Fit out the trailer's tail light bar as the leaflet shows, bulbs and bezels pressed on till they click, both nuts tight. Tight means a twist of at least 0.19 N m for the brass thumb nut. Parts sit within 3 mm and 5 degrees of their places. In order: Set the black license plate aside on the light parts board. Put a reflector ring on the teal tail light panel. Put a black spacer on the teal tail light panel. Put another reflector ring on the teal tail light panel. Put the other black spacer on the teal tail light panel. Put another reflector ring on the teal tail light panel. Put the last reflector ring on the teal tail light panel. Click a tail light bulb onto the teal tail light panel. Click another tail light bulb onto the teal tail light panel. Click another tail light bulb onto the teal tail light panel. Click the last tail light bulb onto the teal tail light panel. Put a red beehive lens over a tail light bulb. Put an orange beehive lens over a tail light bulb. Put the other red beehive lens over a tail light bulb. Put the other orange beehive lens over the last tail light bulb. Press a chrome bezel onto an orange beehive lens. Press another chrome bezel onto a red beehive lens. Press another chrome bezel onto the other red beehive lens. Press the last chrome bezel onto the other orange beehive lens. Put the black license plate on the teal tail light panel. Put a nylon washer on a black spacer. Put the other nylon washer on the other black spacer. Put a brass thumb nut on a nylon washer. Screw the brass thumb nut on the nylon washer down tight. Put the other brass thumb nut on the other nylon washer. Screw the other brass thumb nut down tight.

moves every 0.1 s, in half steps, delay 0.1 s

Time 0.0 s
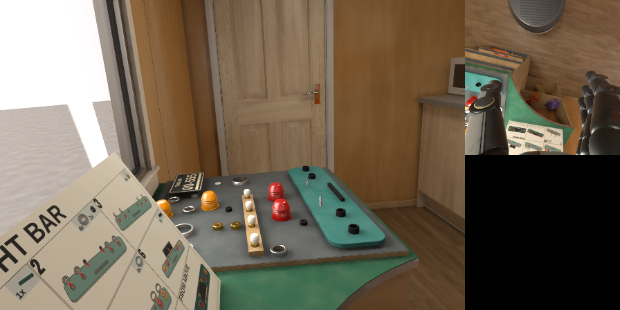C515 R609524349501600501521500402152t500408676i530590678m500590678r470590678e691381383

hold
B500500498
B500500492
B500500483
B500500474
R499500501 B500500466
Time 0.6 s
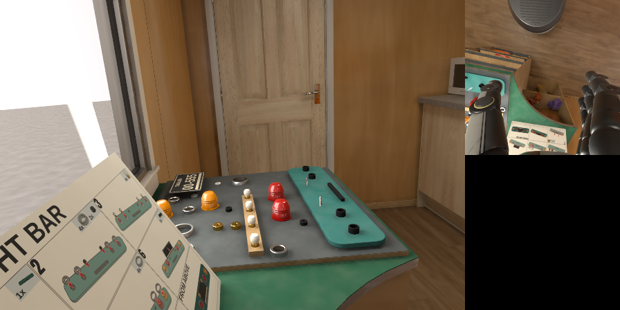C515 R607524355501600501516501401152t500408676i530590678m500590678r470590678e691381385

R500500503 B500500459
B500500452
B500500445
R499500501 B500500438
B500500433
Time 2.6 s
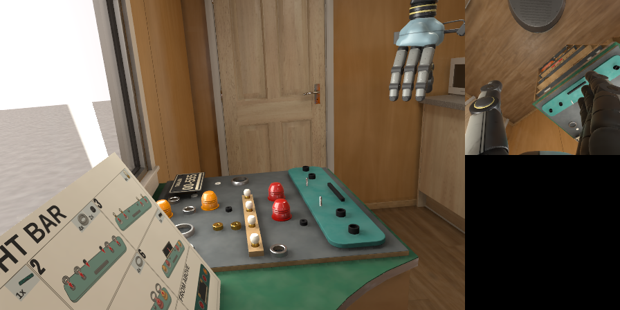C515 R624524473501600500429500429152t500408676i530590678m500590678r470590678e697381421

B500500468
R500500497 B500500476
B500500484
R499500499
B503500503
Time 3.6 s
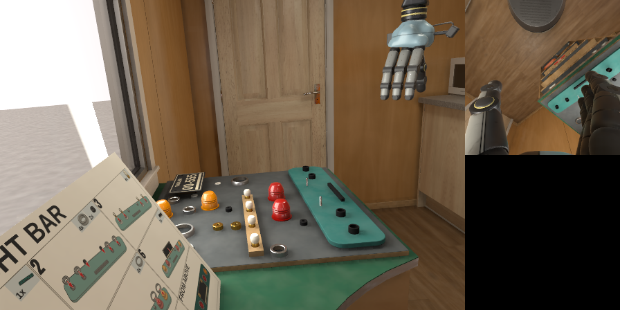C515 R620524479500600500429500430152t500408676i530590678m500590678r470590678e694381428

B541502564
B544503570
B546503574
B547503575
B546503573
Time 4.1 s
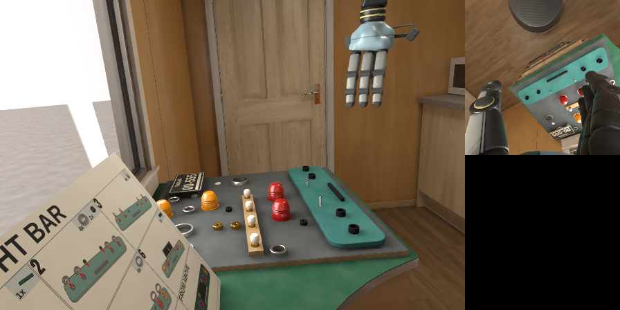C515 R586524465501600500448500414152t500408676i530590678m500590678r470590678e672381433

B544503571
B542503566
B538502559
B532502550
B526501541
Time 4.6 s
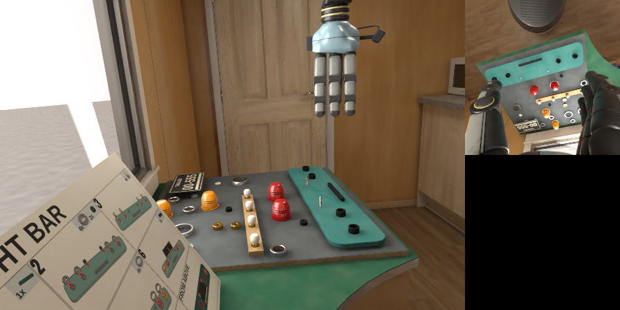C515 R558524443501600500470501405152t500408676i530590678m500590678r470590678e649381433

R503498500 B519501530
B511501518
hold
R503498503
hold
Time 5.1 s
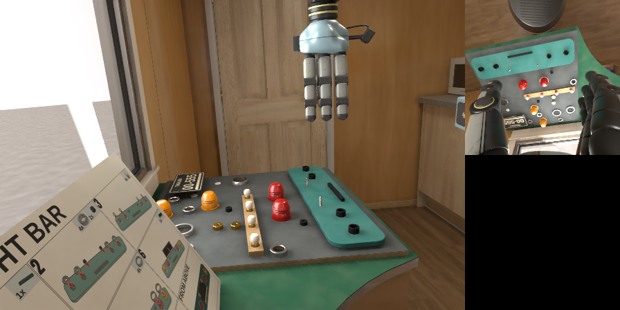C515 R551524435501600500478501403152t500408676i530590678m500590678r470590678e640381431

hold
hold
hold
hold
R490500507500504500500 B500500500
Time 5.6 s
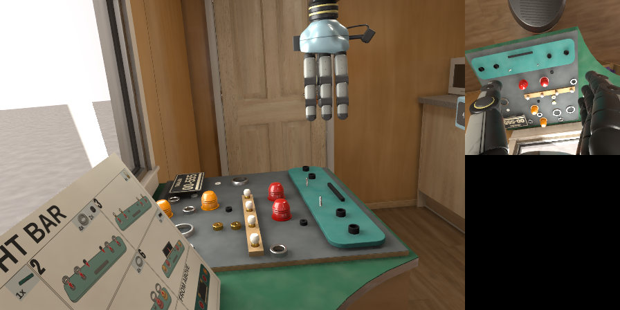C515 R551524435501600500478500403152t500408676i530590678m500590678r470590678e640381431

R477500517499508501500t500504500i500496500m500496500r500496500
R460500530499514501500t500507500i500493500m500493500r500493500
R445502541500520500500t500510500i500490500m500490500r500490500
R427502551500526500500t500510499i500490499m500490499r500490499
R417502561500530500500t500509499i500490499m500490499r500490499
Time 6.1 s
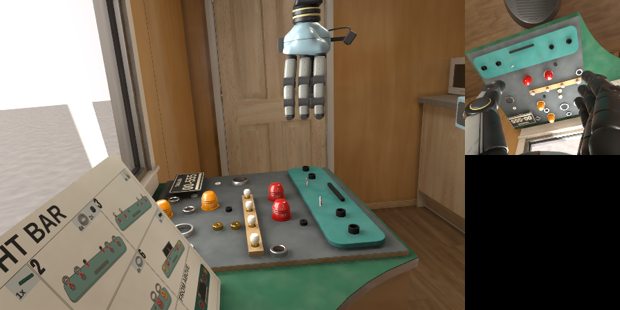C515 R541524442500600500466500406142t500416676i530581679m500581679r470581679e633383433

R412504565501532501500t500507500i500490500m500490500r500490500
R413506562501532501500t500507500i500489500m500489500r500489500
R413508562501532501500t500507500i500489500m500489500r500489500
R411508563499532501500t500507500i500488500m500488500r500488500
R412510565499530501500t500508499i500489500m500489500r500489500
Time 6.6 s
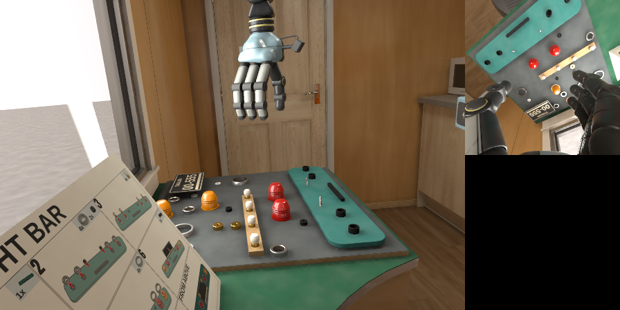C515 R518525458501600500440500420114t500427676i530564678m500564678r470564678e613390437

R412514565501530501500t500508499i500489500m500489500r500489500
R413518562501532501500t500509499i500495500m500495500r500495500
R414520561501532501500t500509500i500495500m500495500r500495500
R414522563500532503500t500510500e425558514
R414526561500532503500t500501500i500498500m500498500r500498500e425564517
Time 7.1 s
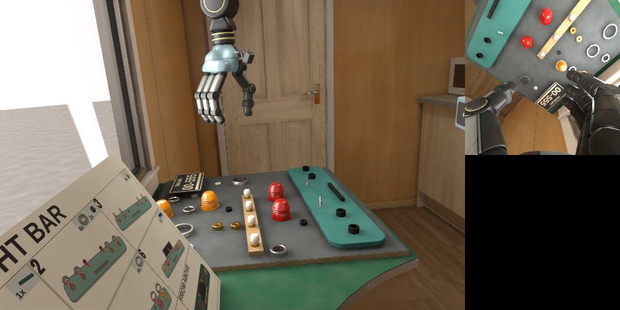C515 R492530477501600499418500443089t500440676i530552678m500552678r470552678e588406443

R415534559501532501500t500509500i500493500m500493500r500493500
R418540559501532501500t500501500i500499500m500499500r500499500
R420546558500532503500t500504500
R424552554500532503500t500502500
R430564551500530503500
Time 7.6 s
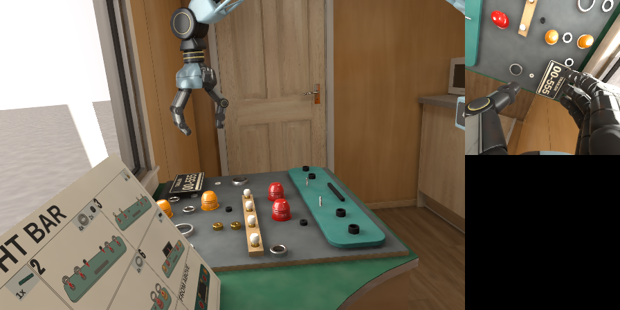C515 R472539491501600499405501467082t500444676i530550678m500550678r470550678e572423449

R435576545501530501500t500502500
R450588537501532501500
R461594526500530503500
R476582515501522504500
R489566508501514504500
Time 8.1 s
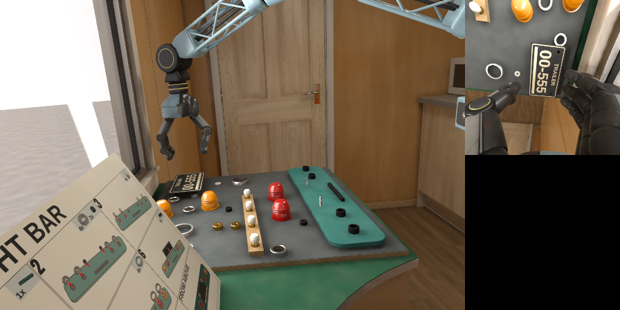C515 R459561501501600499400501494081t500446676i530551678m500550678r470550678e557448456

R497544500
R500526500
R500512500
R501504501500500500500
hold
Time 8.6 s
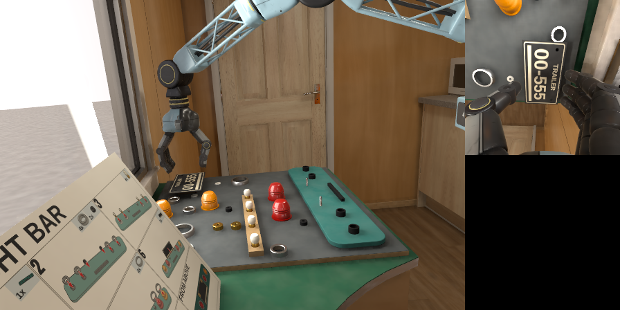C515 R458570501500600500400500499081t500446676i530551678m500550678r470550678e555454457

hold
hold
R497512500
R493524501500500503500
R493538501
R496542501
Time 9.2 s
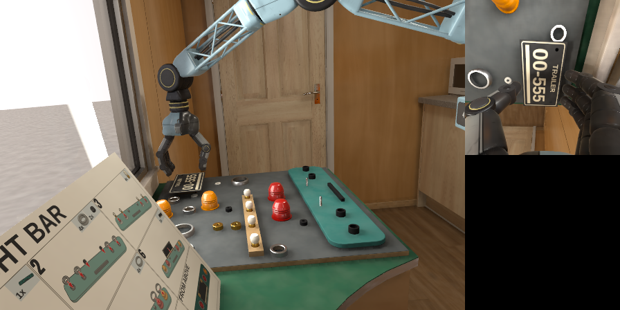C515 R457573501499600500400499499081t500446676i530551678m500550678r470550678e554456457

R499540501e490524496
R500532500
R500518497
R500508500
R500504500
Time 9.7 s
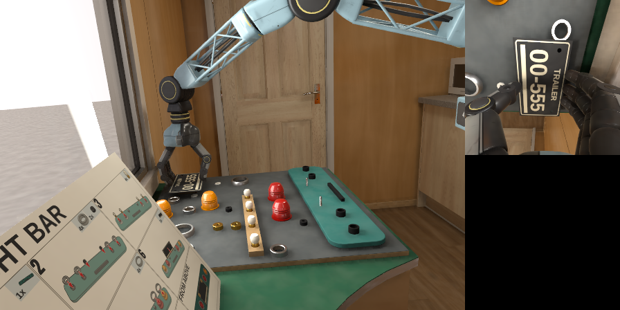C515 R457581501499600500400499499081t500446676i530551678m500550678r470550678e552461457

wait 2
Rt500502500i500498500m500498500r500498500
Rt500505500i500495500m500495500r500495500
R500504500t500509500i500491500m500491500r500491500
Rt500512500i500489500m500489500r500489500
Rt500501500i500499500m500499500r500500501
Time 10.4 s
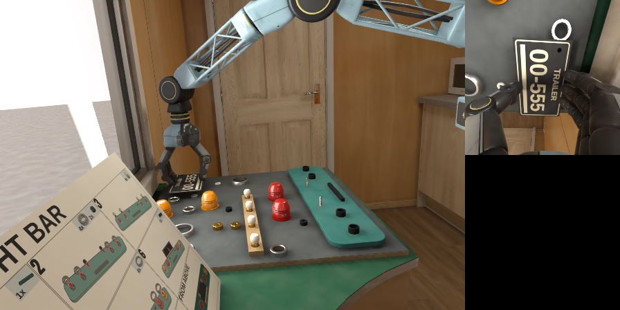C515 R456581501499600500400499499073t500450676i530546678m500546678r470546678e552461457

Rt500502500r500500499
Rt500506499i500498499m500498499r500499499
hold
Rt500505500
hold
hold
R500502500
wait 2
R500496500500500500500
R501490499500500497500
R506476500
R514468500
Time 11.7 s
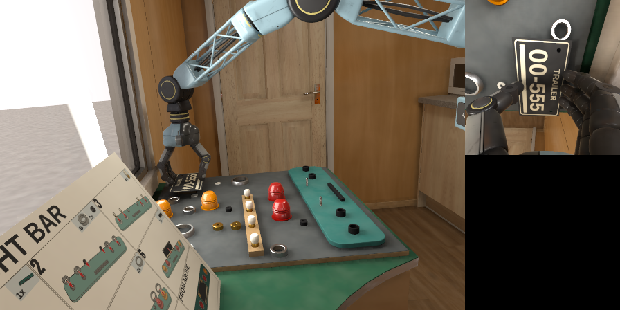C515 R456580501500600500400500499072t500451676i530546678m500546678r470546678e552461457

R537468501
R564478500
R586486500
R598492500
R600496501
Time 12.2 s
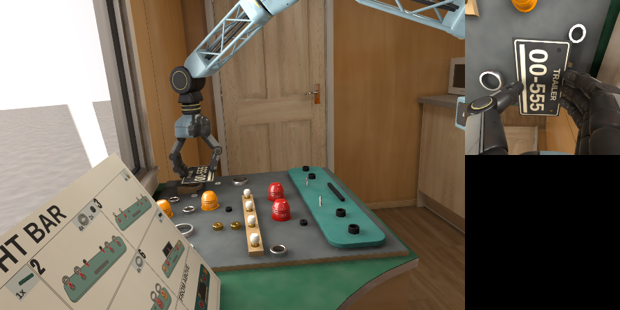C515 R469574502500600500400500499072t500451676i530546678m500546678r470546678e558446456

R602498502
R602498502
R602500502
R602500502e540448498
R600502501
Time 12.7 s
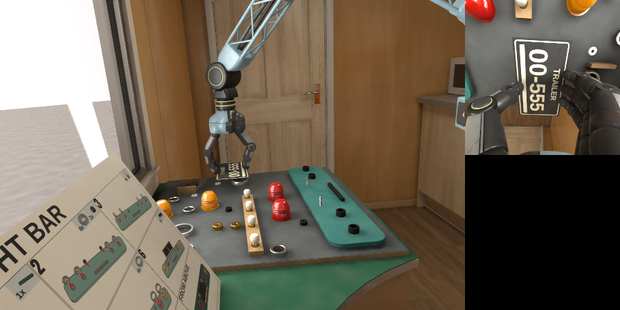C515 R496574502499600500400499499072t500451676i530546678m500546678r470546678e570428456

R602506499
R599512502
R578518503
R551524501
R524526499
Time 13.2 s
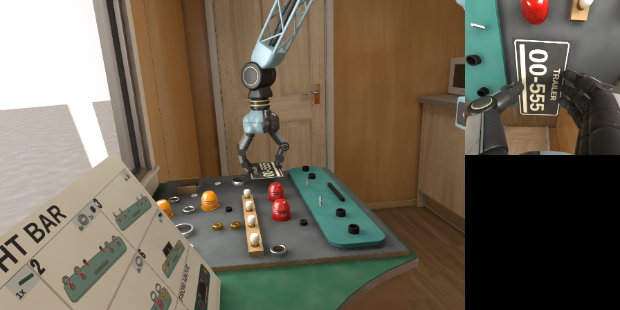C515 R521576502499600500400499499072t500451676i530546678m500546678r470546678e580417458

R508522500
hold
R500504500
hold
hold
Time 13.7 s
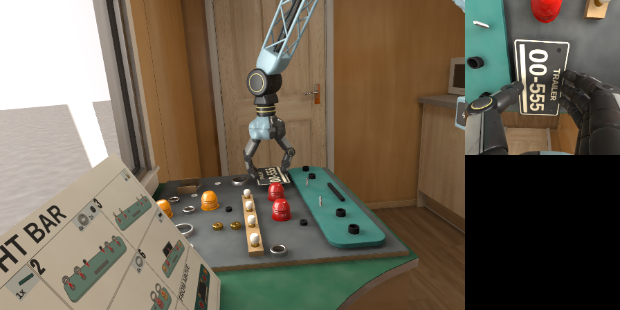C515 R524581502500600500400500498072t500451676i530546678m500546678r470546678e579419459

hold
R500502500
R500508500
R499518501
R499526501
R500522500
R501514499
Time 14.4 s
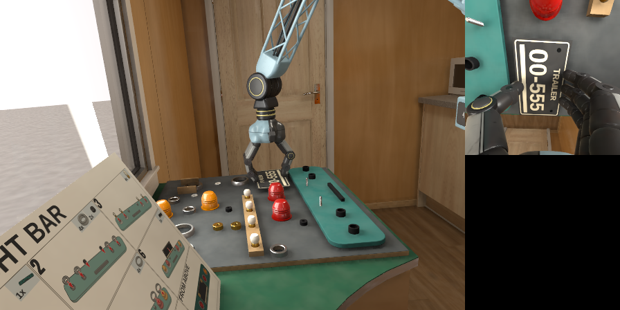C515 R524584502500600500400500498072t500451676i530546678m500546678r470546678e577421461

R501506499
hold
R500504500
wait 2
Rt500504499i500498500m500498500
R500502500t500501499i500501500m500501500r500501500
R500500500t500497500i500504500m500504500r500504500
R501496499t500496500i500505500m500505500r500505500
R501488499t500495500
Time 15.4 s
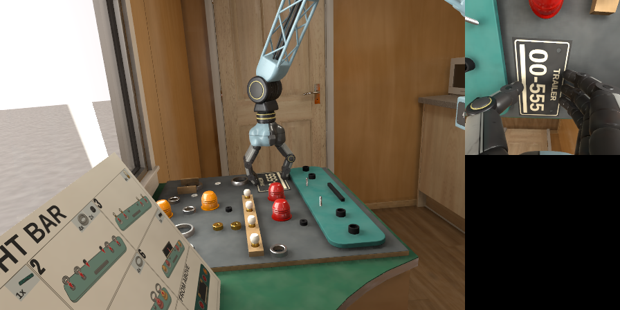C515 R524586502500600500400500498073t500450675i530547678m500547678r470547678e576422461

R501478499
R500460497500494500500t500498500
R500444492500484500500i500502500m500502500r500502500
R496434467500472500500t500496500i500505500m500505500r500505500
R495440441500466500500t500493500i500508500m500508500r500508500e533458457
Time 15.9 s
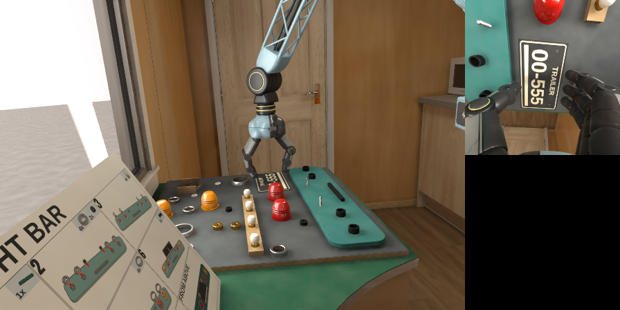C515 R524578502500600500400500493082t500446676i530551678m500551678r470551678e581417459

R493462426501472499500t500492500i500508500m500508500r500508500e521468452
R494484431501482499500e509482463
R497496459e502492479
Re499498493
R500500500
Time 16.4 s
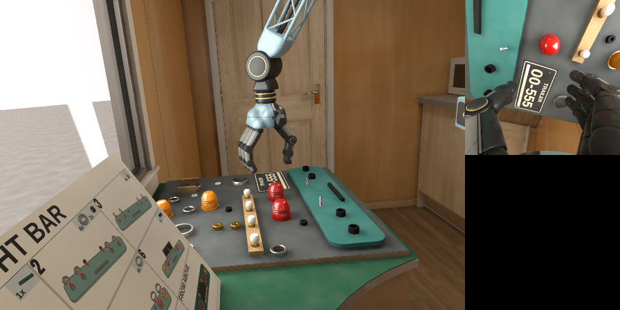C515 R523569486500600501404500473098t500438676i530560678m500560678r470560678e586409450

hold
Ri500501500r500501501
Rt500495501i500509500m500505501r500511501
Rt500488503i500529498m500515502r500532497
Rt500479503i500543492m500521502r500545490
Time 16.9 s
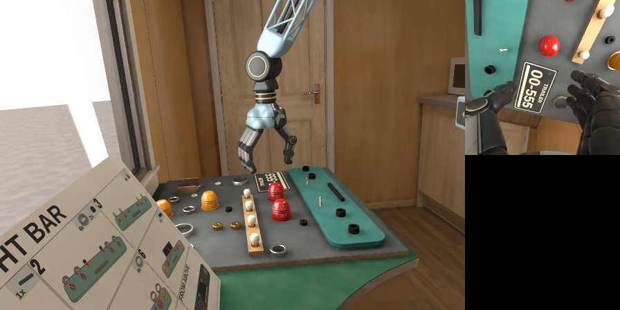C515 R523569486500600500404500473104t500436676i530565678m500563678r470566679e586410450

Rt500476500i500552481m500521500r500543486
Rm500516498r500534482
Ri500520487r500520486
Rt500494498i500507494r500511491
Rm500502500
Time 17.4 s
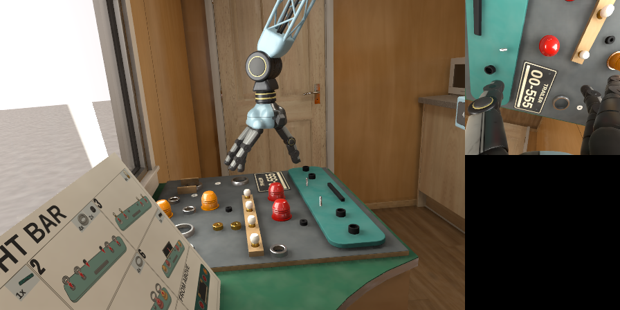C515 R523569486500600500404500473152t500411677i530622660m500589678r470621659e586410450

R500500497500498500500t500500499i500502498m500498500
R499500487500496500500t500505499m500494500
R498500474500492500500t500508500m500490500
R497500453500488500500t500510500m500490500
R496500438500484500500t500510500m500490500
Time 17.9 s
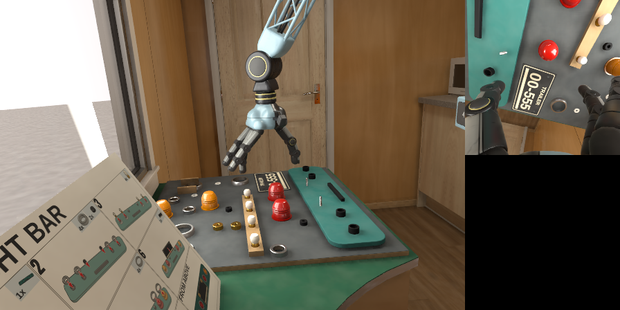C515 R522569483500600500405500469144t500415676i530624657m500582678r470624657e586409449

R496498429500482500500t500509500m500490500
R496498429500482500500t500507500m500489500
R494500431500482500500t500506500m500489500
R494500431500482500500t500506500m500489500
R496500429500482500500t500507500m500489500
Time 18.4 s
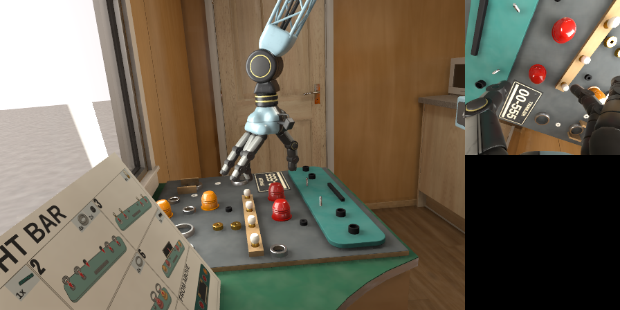C515 R521569463500600500412500453113t500427677i530624657m500564678r470624657e587407440

R496500429500482500500t500508500m500489500
R497500431500482500500t500508499m500489500e501498466
R494500431499482499500t500509499m500488498e501498466
R496498429499482499500t500509499m500488493e502500470
R494500431499484501500t500509500m500488489e503498472
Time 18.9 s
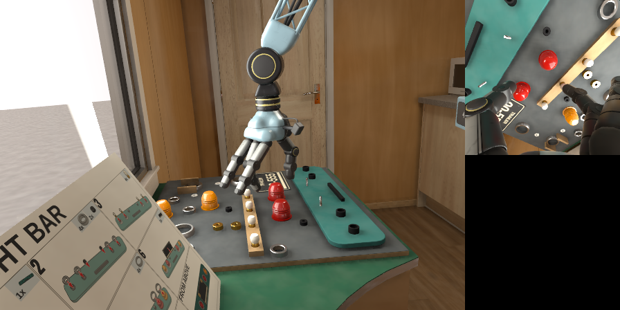C515 R520569446500600500420500440088t500437676i530624657m500548677r470624657e587406433

R494500431499484501500t500509500m500490485
R496500429500482500500t500510500m500496492
R497500431500482500500t500510498m500496493
R497500431500482500500t500510493m500497497
R494502431500482500500t500511487
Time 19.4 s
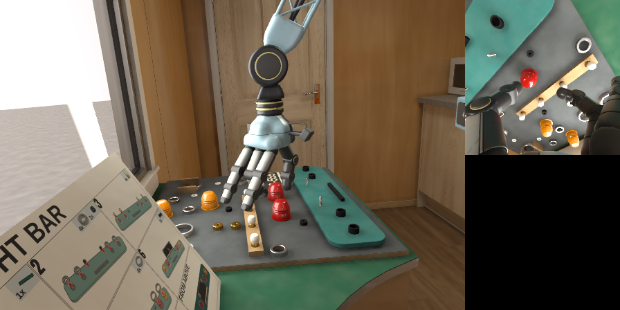C515 R519569427500600500431500428061t500451675i530624657m500535662r470624657e587406425

R494504431500482500500t500511484
R494506431500482500500t500510491m500497499
R496506432500482500500t500507500i500495504m500488495r500496504
R497510431499482499500t500497502i500501500m500500499r500501500
R496514435499484501500t500499497i500501499m500503501
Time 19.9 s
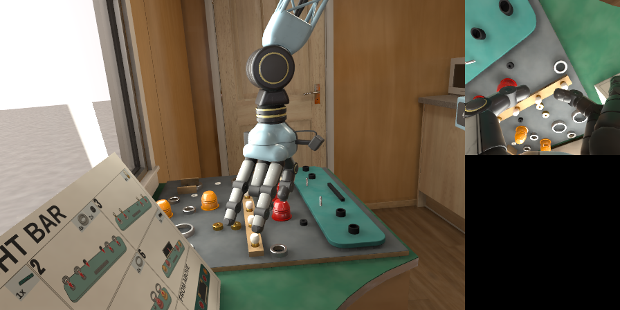C515 R518571409500600501444501417038t500466662i530622659m500527658r470623658e586408417

R494524442499488501500r500501499
R497530453500492500500t500501497r500501499
R499530473500494500500
R500520492
R501510501
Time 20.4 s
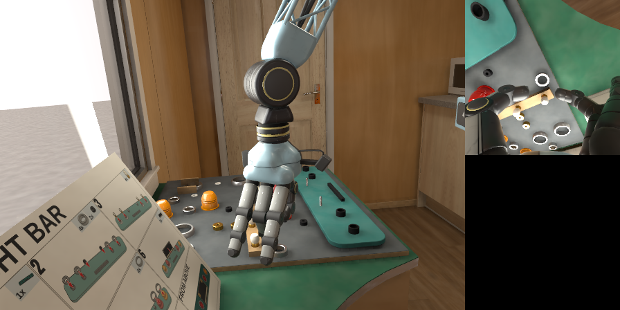C515 R517577397500600501452501413045t500465658i530624657m500533660r470623658e582413411

hold
R500502500
hold
hold
hold
R497510500
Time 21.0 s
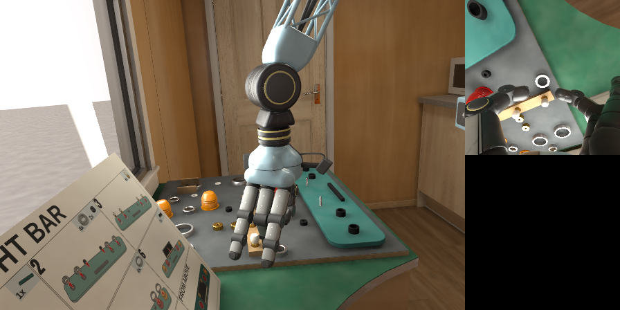C515 R517578397500600500452500413045t500465658i530624657m500533660r470623658e581414411

R497524500
R497540500
R497546500
R499544501
R500536500e480522491
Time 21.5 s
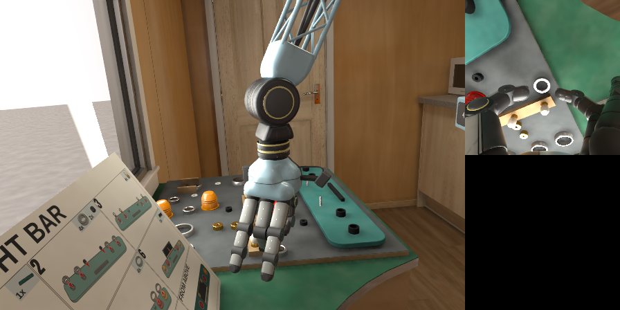C515 R516586397500600500452500413045t500465658i530624657m500533660r470623658e577418410

R500524500e487516490
R500512500
R503506500
R503504500
hold
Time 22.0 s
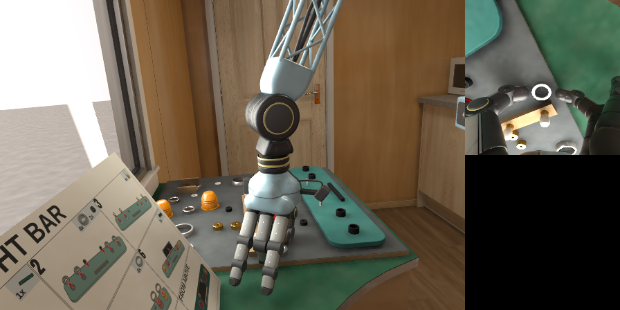C515 R516591397500600500451500413045t500465658i530624657m500533660r470623658e574422409

hold
Rt500505500m500497500r500501499
R501502499t500508500m500493500
Rt500512500m500490500
Rt500511500m500489500
Rt500503500m500496500
Rt500497499i500498502m500498499r500501499
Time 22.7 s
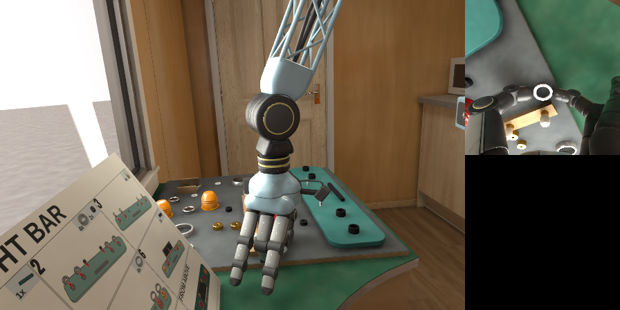C515 R516591397500600500451500413031t500473658i530624657m500527660r470623659e574422408

Rt500498498i500493506m500496497r500497503
Rm500496498r500494505
Rt500503499i500492506m500495498r500492506
Ri500492506m500496499r500493505
Rt500503500i500492506r500493505
